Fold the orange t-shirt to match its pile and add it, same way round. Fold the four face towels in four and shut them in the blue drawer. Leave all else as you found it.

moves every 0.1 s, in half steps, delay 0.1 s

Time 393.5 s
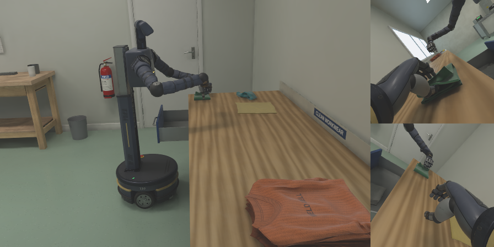C520 R529642774505595530517470594044t515518625i521576625m504576626r488577622l472579609e454612705 L528665885502571429501571571026t515474624i521432625m504432625r487432622l473430609e457631949

L499498502
hold
hold
hold
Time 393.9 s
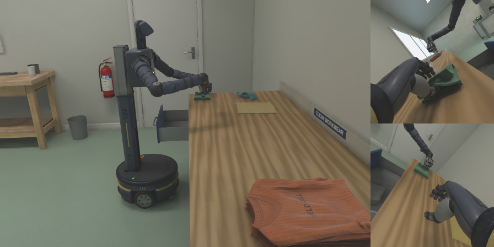C520 R529642774505595530517470594044t515518625i521576625m504576626r488577622l472579609e454612705 L528665886502571429501571571032t515477624i521430625m504430625r487429622l473427609e456630949

R500500513 L500500508t500501500i500499500m500499500r500499500l500499500
R500502529500498500500 L499498519
R501504552498496501500 L500496534m500499500
R502506570496494501500 L501494544
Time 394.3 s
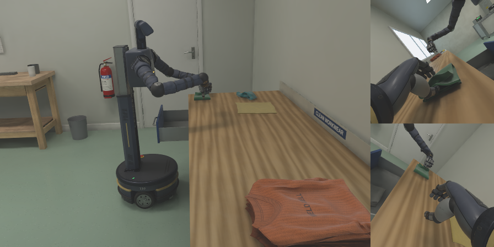C520 R529643778504595530516470594044t514518625i521576625m504576626r488577622l472579609e455613706 L528665888502571429501571571033t515477624i521429625m504429625r487428622l473426609e456630950

R503510585496494501500 L501484546509498502500
R501512594498492499500e546514536 L501472544520494502500
R500512596498492499500 L500460542526494503500
R499512594496494501500 L499452540528492502500
